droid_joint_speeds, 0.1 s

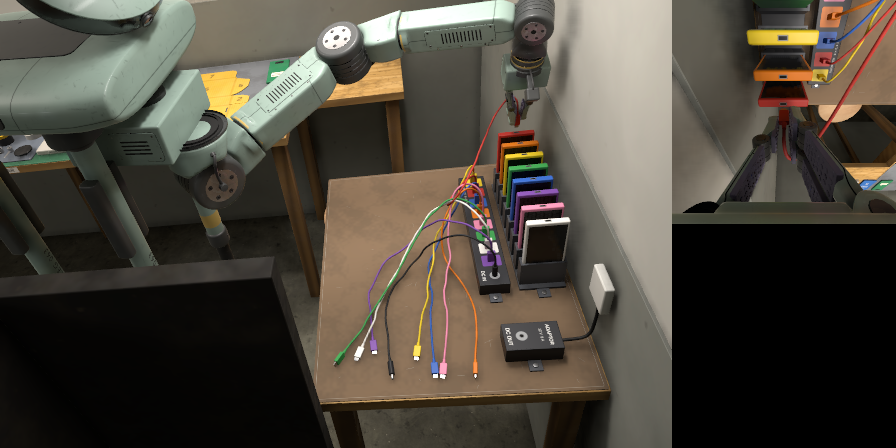R joints -47 112 98 55 84 100 78, 827 280 979, -4 29 -96, -99 -13 1, 12. Torso joints 617. Base. Camera 720 -829 1665, -22 72 -66, 97 17 -15

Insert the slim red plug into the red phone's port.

[0.00, 0.00, 0.00, -0.01, 0.00, 0.00, 0.00, 1.00, 0.000, 0.000, 0.000, 0.00]
